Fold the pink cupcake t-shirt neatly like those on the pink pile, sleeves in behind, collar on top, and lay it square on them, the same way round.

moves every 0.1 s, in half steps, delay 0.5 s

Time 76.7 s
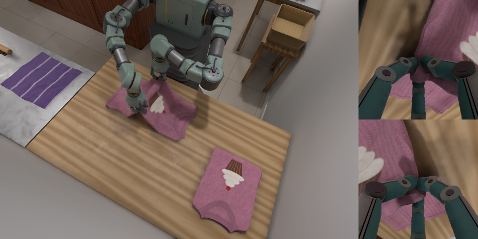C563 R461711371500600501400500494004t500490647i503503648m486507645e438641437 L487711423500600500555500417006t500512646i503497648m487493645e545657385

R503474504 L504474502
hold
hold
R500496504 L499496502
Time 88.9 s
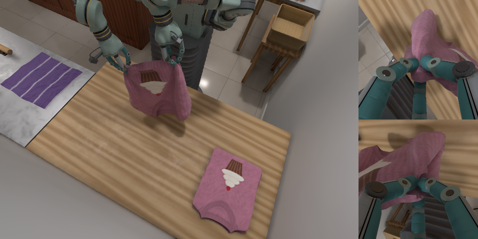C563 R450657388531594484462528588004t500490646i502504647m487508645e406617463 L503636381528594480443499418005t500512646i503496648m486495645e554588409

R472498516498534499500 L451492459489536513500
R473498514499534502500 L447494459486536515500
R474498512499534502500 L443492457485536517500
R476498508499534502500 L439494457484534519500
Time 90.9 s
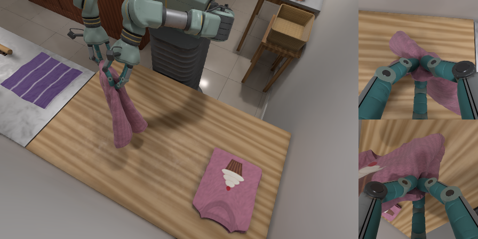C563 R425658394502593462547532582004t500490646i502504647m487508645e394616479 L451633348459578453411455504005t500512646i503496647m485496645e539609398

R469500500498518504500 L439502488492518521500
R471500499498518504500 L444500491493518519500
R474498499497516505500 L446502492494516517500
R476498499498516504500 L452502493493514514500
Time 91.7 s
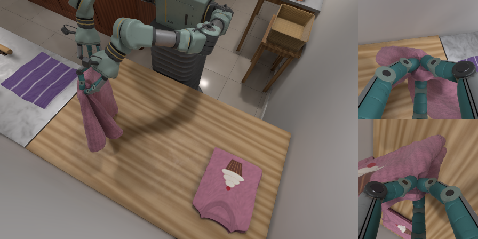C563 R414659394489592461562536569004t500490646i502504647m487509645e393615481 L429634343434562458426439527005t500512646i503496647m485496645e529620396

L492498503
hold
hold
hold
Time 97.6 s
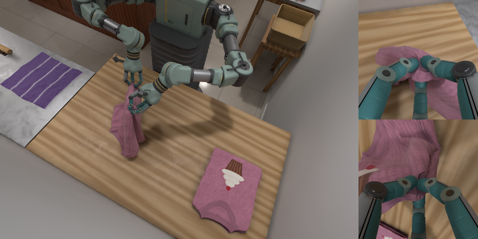C563 R452703401488593465570533563004t500490646i502504647m487509645e401636461 L463678349431563465428440535005t500512646i503496647m485496645e572648384

R546546511503496499500 L559548515502500496500
R544546510503496499500e534530472 L560548513503498495500
R541544511505494498500 L560548513
R539542510507494499500 L559550515504498497500
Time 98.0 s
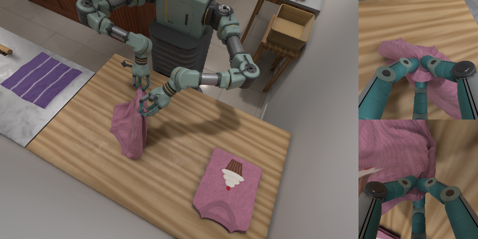C563 R461712403490593466569531565004t500490646i502504647m487509645e405642455 L473687351432565466427441535005t500512646i503496647m485496645e581653385

R536542508507492499500 L557550514505498498500
R535542510509492500500 L557548514
R531542509508490502500 L557546514505498498500
R531540509509490500500 L559544515
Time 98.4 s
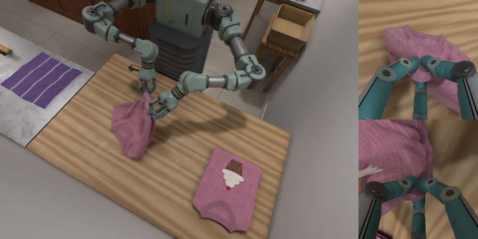C563 R469721404491594468567529568004t500490646i502504647m487509645e412648450 L484696353434567466425443533005t500512646i503496647m485496645e592657388

R530538508508490502500 L559544515505498498500
R530536508509492500500 L557544514
R530532508508492502500 L556544514505496498500
R528528507507492499500 L554544513
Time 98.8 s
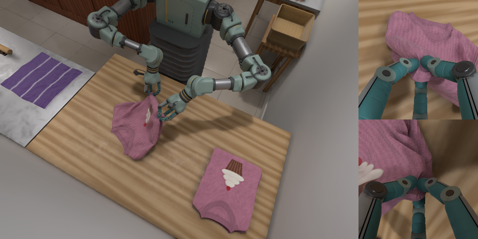C563 R475728406492596472564526572004t500490646i502504647m487509645e416653446 L494705355435568467424442531005t500512646i503496647m485496645e600661392

R528522507507490499500 L551544514505496498500
R528516507507490499500 L549546513
R526510506508490502500 L547546514504498500500
R526508506509490504500 L545546513504496500500
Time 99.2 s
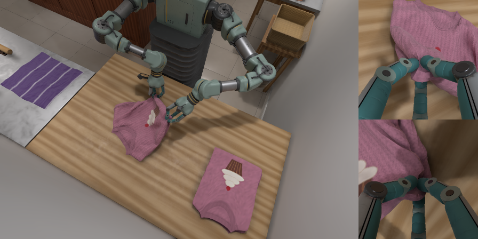C563 R480734406493597476561523576004t500490646i502504647m487509645e420657444 L502712357435569468424442529005t500512646i503496647m485496645e606663395

R525506508509490504500 L543546512
R523504507509490504500 L541546511504494502500
R523504507509488504500 L539544510
R522502506509488504500 L537544511504494502500
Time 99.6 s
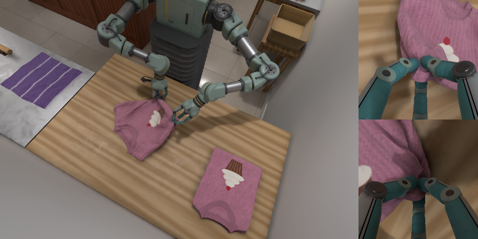C563 R485738407494598480556520580004t500490646i502504647m487509645e425660442 L511721359436570469423442526005t500512646i503496647m485496645e614666401

R522502504508488506500 L535544510
R520502505506490505500 L535544510504494500500
R520500505506490505500 L532542511
R518500504507492503500 L531540510504496502500
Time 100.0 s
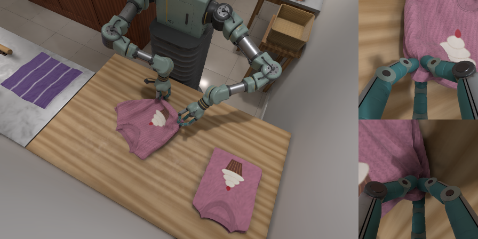C563 R489740408493599485551517585004t500490646i502504647m487508645e430660440 L519729360437571468423441523005t500512646i503496647m485496645e619668405

R518498504507492503500 L529538509502496501500
R515498505507492503500 L525536508502496501500
R511498505 L516524508
L508512506
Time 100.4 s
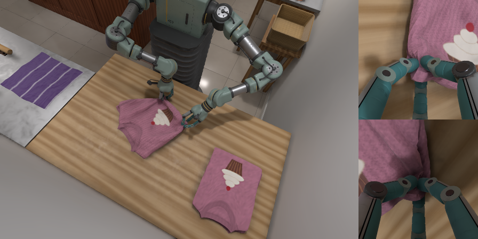C563 R492740408490599488545515588004t500490646i502504647m487508645e434660438 L524735361437571468422440520005t500512646i503496647m485496645e621669407

R501498503
hold
hold
hold
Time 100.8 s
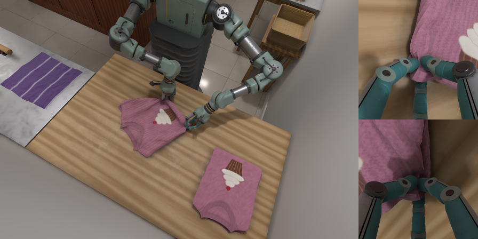C563 R495741409489599492540512591004t500490646i502504647m487508645e439659436 L529742363437571468422439517005t500512646i503496647m485496645e623672410

hold
R498496504 L496498503
L494498504
hold
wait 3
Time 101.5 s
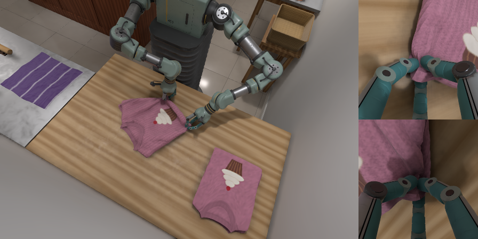C563 R495741409488599492540512591004t500490646i502504647m487508645e439659436 L529743363437571468422439517005t500512646i503496647m485496645e624672410

Lt500510500i504500499m501496502
Lt500512501i507498501
Lt500513501i511495504
Lt500515502i514491506
Lt500516501i515491505
R498498504 Lt500516501i515491504
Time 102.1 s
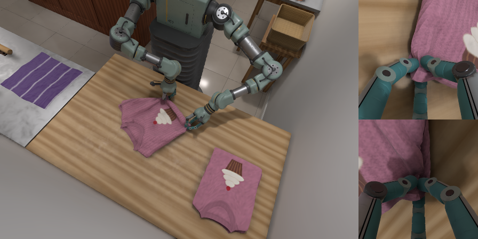C563 R495741409488599492540512591004t500490646i502504647m487508645e439659436 L528743363437571468422439517005t500512646i503496647m485496645e623672410

Lt500516500i515491503
Lt500514499i516491502
Li516491501
R499498502 Li516491500
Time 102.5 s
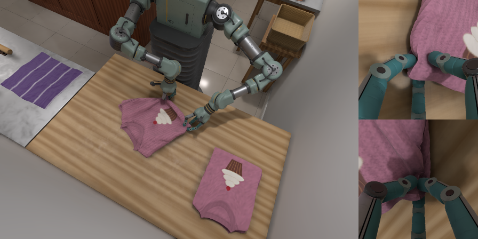C563 R495741409488599492540512591004t500490646i502504647m487508645e439659436 L528743363437571468422439517025t500529647i515491652m486492647e623672410

Li516491499
Li516491498
Li514492497
Li513493497
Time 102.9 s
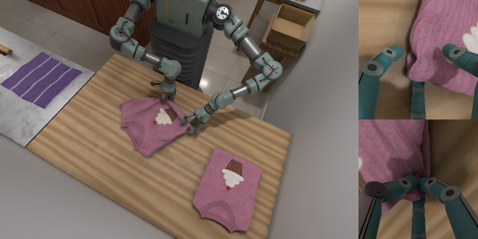C563 R495741409488599492540512591004t500490646i502504647m487508645e439659436 L528743363437571468422439517049t500546647i530482655m486492647e623672410

Li510494496
Li512493495
Li511494495
Li512493494
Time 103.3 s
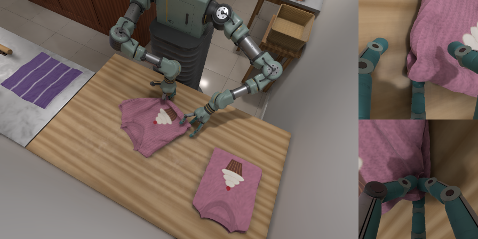C563 R495741409488599492540512591004t500490646i502504647m487508645e439659436 L528743363437571468422439517068t500551646i551470654m486492647e623672410

Li512493494
Li510494494
Li506496496
hold
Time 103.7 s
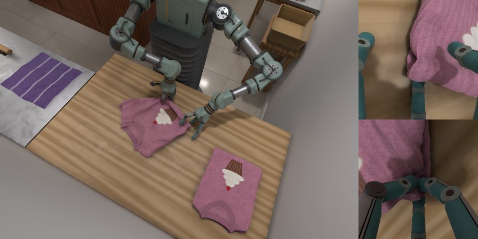C563 R495741409488599492540512591004t500490646i502504647m487508645e439659436 L528743363437571468422439517076t500551646i562464651m486492647e623672410

hold
hold
hold
L495496506
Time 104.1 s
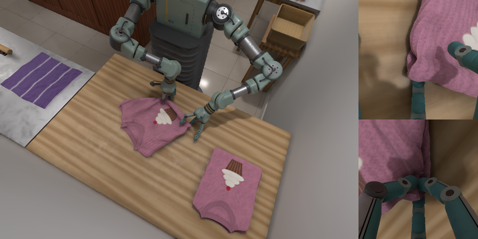C563 R495741409488599492540512591004t500490646i502504647m487508645e439659436 L528743363437571468422439517088t500551646i577455643m486492647e623672410

L490496511e493502492
L486496515e493502492
L485498517
L485496517
L485498517
L486498515
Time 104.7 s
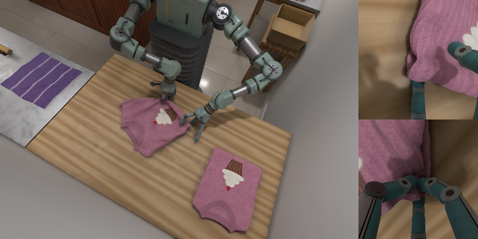C563 R495741409488599492540512591004t500490646i502504647m487508645e439659436 L528743363437571468422439517089t500550646i579454642m486492647e623672410

L486496515
L485496517
L486496515
L489498513
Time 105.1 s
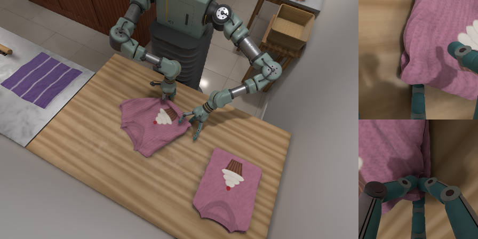C563 R495741409488599492540512591004t500490646i502504647m487508645e439659436 L526743365437571468422439517089t500550646i579454642m486492647e622673409

hold
hold
hold
L494496508
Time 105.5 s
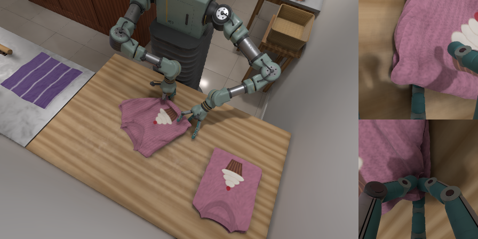C563 R495741409488599492540512591004t500490646i502504647m487508645e439659436 L524743367437571468422439517089t500550646i579454642m486492647e622674409

L490496511
L484496515
L484498515
L484498515
L486498515
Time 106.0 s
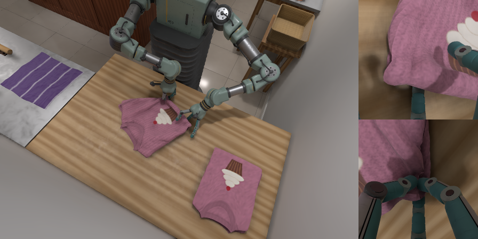C563 R495741409488599492540512591004t500490646i502504647m487508645e439659436 L523743368437571468422439517089t500550646i579454642m486492647e621675409

L486498515
L483498516
L483496516
L484496515
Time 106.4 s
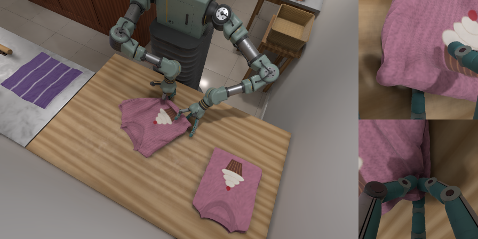C563 R495741409488599492540512591004t500490646i502504647m487508645e439659436 L521743369437571468422439517089t500550646i579454642m486492647e621676408

hold
hold
hold
hold
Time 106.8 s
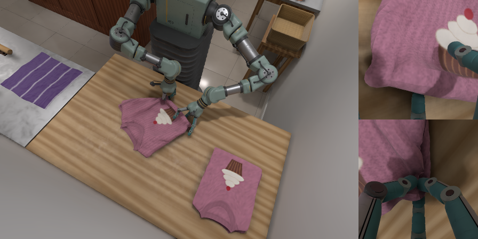C563 R495741409488599492540512591004t500490646i502504647m487508645e439659436 L519743371437571468422439517089t500550646i579454642m486492647e619677408

hold
L498498504
hold
hold
